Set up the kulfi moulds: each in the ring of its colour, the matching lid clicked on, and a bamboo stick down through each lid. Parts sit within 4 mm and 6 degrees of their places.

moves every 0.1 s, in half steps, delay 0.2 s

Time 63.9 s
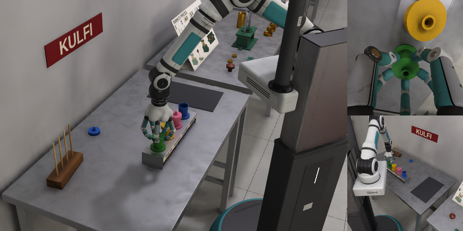C533 R492754595500600500552500415045t500471645i529491645m518525645r482525645l472491645e557615614

R503522503
R503508503t500527484i463512475m477468475r523468475l537511475
R505488502t500528484i463513475m477467475l537512475
R503464503
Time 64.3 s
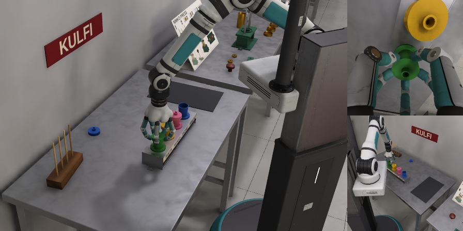C533 R492754595500600500552500415045t500471645i528490645m518526645r482525645l472491645e557615614

R503448503
R503458503
hold
hold
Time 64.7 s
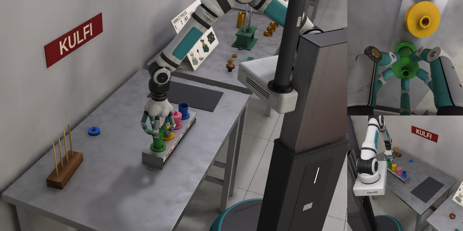C533 R492747595500600500552500415045t500471645i528490645m518525645r482525645l472490645e560611615

hold
R502498499
hold
hold
Rl536514474
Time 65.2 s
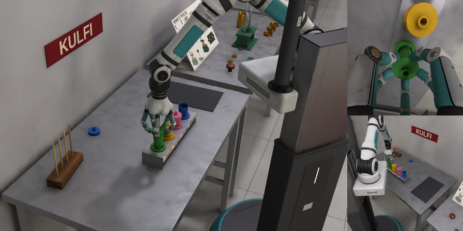C533 R492747595500600500552500415045t500471645i528490645m518525645r482525645l472490645e561610615

R502498499
hold
hold
R503522501
R503542501t500521489i470510483m482474483r518474483l529511483
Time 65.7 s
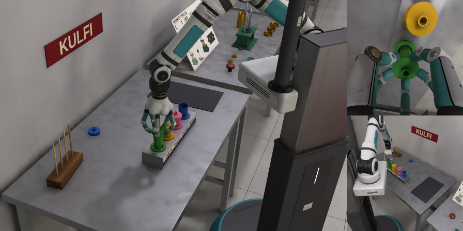C533 R492746595500600500552500415045t500471645i528490645m518525645r482525645l472491645e561610615

R503536501502500499500t500508497i489504496m493490496r507490496l511504496
R500516500t500499500i499500500m499500500r500500501l500500501
R500504500500500500500i500500499m500500499r500500499l500500499
Ri500500499m500500499r500500499l500500499
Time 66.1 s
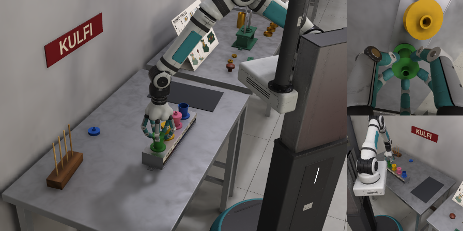C533 R493753595501600501552500415046t500471645i529490646m518526646r482526646l471491645e558614614

Rt500500499i500500499m500500499r500500499l500500499
R503498501t500498500i502499500m501501500r499501500l498499500
R503494501t500498500m501501500r499501500
R503468501
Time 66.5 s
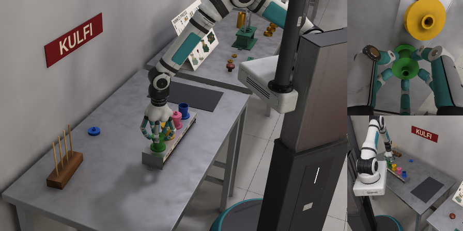C533 R492754595501600501552500415051t500468645i531489646m520528645r480527646l469490646e558614614

R503440501t500498500i502500500r499501500l498500500
R503426501t500497501i502500501m501501501
R503432501t500497501i503500501r499502501l498499501
R500456500m501501501l498499501
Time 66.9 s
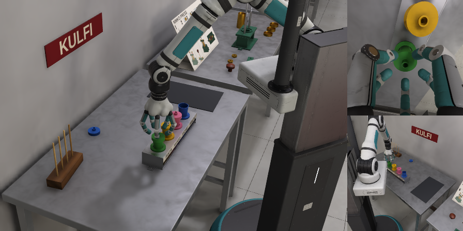C533 R493744595500600501552500415054t500465646i533488646m521529646r479529646l467489646e562608615

Rm501501500
R503498501t500499500
Rr499500500
hold
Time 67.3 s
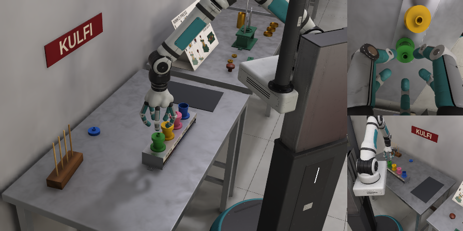C533 R492738594501600501552500415058t500464646i535488647m522530646r479530647l465489647e564606615

B499503500
B496508500
B493514500
B491519500
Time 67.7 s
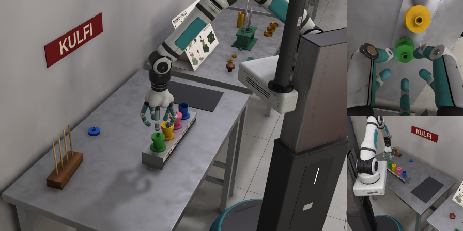C533 R492738594500600501552500415059t500463646i535488647m522530646r478530647l465489647e564606615

B489524500
B486529500
B484533500
B483536500
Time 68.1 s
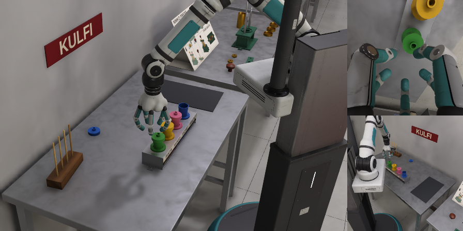C533 R485738585501600501552500415059t500463646i535488647m522530646r478530647l465489647e556606606

B482538500
B480540500
B480542500
B480542500
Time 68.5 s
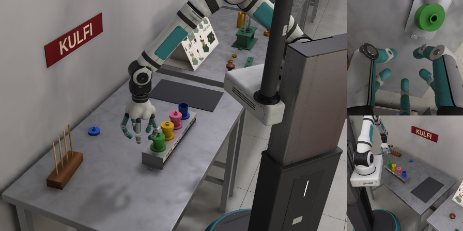C533 R475738573501600501552500415059t500463646i535488647m522530646r478530647l465489647e548606596

B480542500
B480541500
B481539500
B483536500
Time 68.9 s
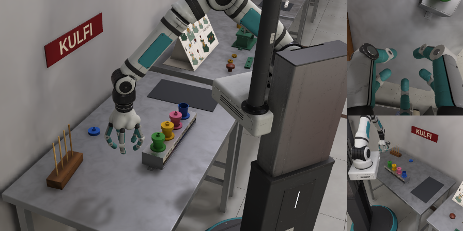C533 R463738557501600501552500415059t500463646i535488647m522530646r478530647l465489647e536606580

B485533500
B486529500
B488524500
B491519500
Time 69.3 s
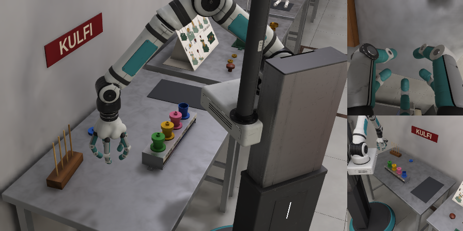C533 R452738544501600501552500415059t500463646i535488647m522530646r478530647l465489647e525605566

B493514500
B496509500
hold
hold
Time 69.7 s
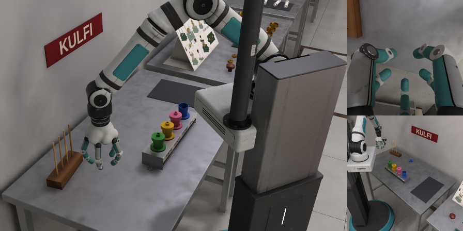C533 R447738537501600501552500415059t500463646i535488647m522530646r478530647l465489647e520605559

hold
hold
hold
R495504528
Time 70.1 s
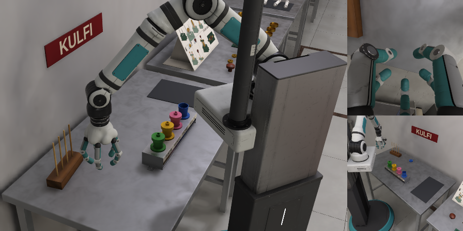C533 R447738537501600501552500415059t500463646i535488647m522530646r478530647l465489647e519605558

R489510559500502500500
R481518587
R477522597500504500500
R478522604
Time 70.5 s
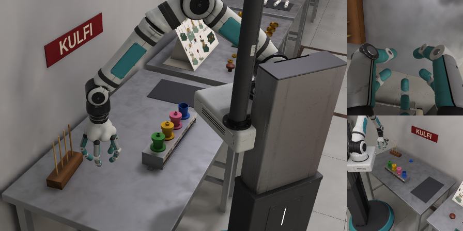C533 R444740548501600501551500414059t500463646i535488647m522530646r478530647l465489647e516607563

R478522604501502502500
R477522602501502502500
R477522602501504502500
R479524601500504500500
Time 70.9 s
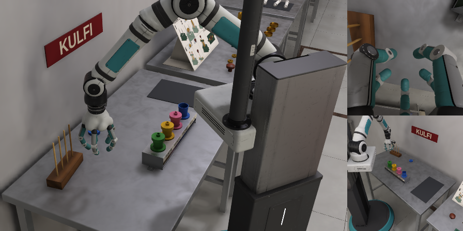C533 R440745567500600500550500413059t500463646i535488647m522530646r478530647l465489647e513610571

R477524602
R477526602501502502500
R479526601501504502500
R479526601
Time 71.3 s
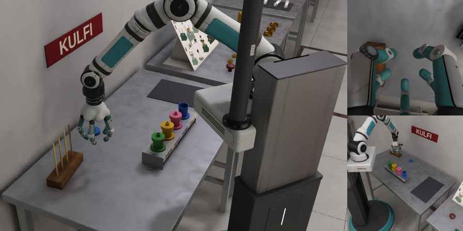C533 R433751592501600500548500412059t500463646i535488647m522530646r478530647l465489647e507618584

R478526599501504502500
R478528599
R480530598
R480534598502504499500
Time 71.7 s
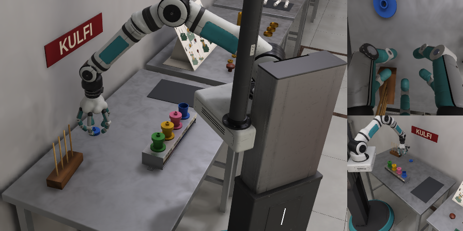C533 R428758613500600500545500411059t500463646i535488647m522530646r478530647l465489647e504628596

R480538594
R484540577501502502500
R489538555501502502500
R495524528
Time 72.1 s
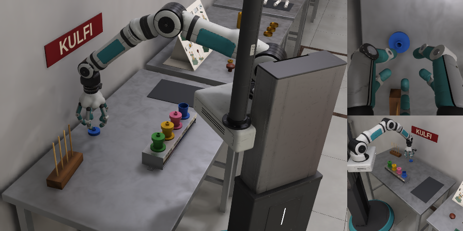C533 R424766633501600500544499410059t500463646i535488647m522530646r478530647l465489647e501643606

hold
hold
hold
R501522497501500502500
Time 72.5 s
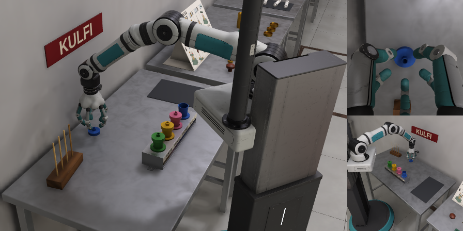C533 R423770637501600500543500410059t500463646i535488647m522530646r478530647l465489647e501648607

R499546498t500501500i498501500m499499500r501499500l502501500
R502550499t500504500i495502500m498497500r503496500l505502500
R502536499
R504518498t500504500i495502500m498497500r503496500l505502500
